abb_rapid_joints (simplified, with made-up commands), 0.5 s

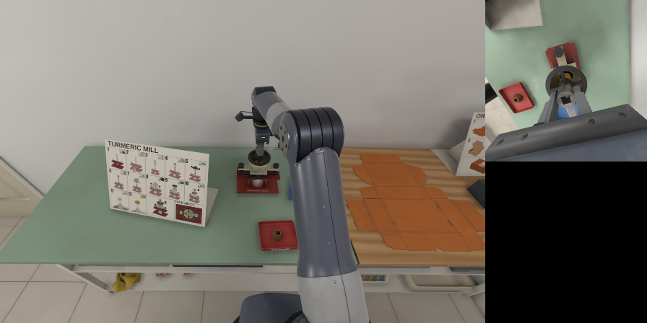R joints -15 55 47 0 78 -81, 644 159 219, 0 0 -100, 99 12 0, 31. Torso joints 573. Base. Camera 23 163 781, 70 7 -71, 11 -99 0
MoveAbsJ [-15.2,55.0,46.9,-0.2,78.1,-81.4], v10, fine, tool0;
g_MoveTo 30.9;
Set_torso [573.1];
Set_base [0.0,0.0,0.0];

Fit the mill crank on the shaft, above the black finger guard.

MoveAbsJ [-15.2,55.4,47.7,-0.2,76.9,-81.4], v20, fine, tool0;
g_MoveTo 17.1;
Set_base [0.0,0.1,0.0];
